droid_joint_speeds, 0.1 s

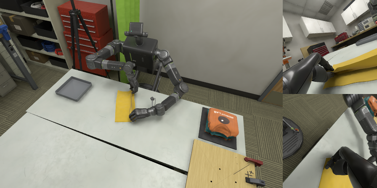R joints 111 14 -87 113 85 -79 7, 409 40 34, 14 -38 -91, 3 92 -38, 0, tips 10 60 116, 20 40 122, 4 72 125, -13 72 122, -28 74 109. L joints 68 45 -48 80 129 -39 -57, 664 145 27, 24 -66 -71, -51 54 -67, 0, tips 14 -39 125, 22 -50 125, 7 -49 126, -13 -47 121, -28 -49 109. Torso joints 104. Base. Camera 1309 436 1026, -65 -22 -73, -34 94 2

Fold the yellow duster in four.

[0.00, 0.00, 0.00, 0.00, 0.00, 0.00, 0.00, 1.00, -0.033, -0.212, 0.080, 0.015, 0.122, 0.043, 0.005, -0.061, 0.001, 0.000, -0.040, -0.001, 0.000, -0.037, 0.000, 0.02, 0.00, -0.01, 0.00, -0.01, 0.00, 0.02, 1.00, 0.001, 0.021, 0.010, 0.004, -0.020, 0.007, 0.000, 0.000, 0.000, 0.000, 0.000, 0.000, 0.000, 0.000, 0.000, 0.000, 0.000, 0.000, 0.00]
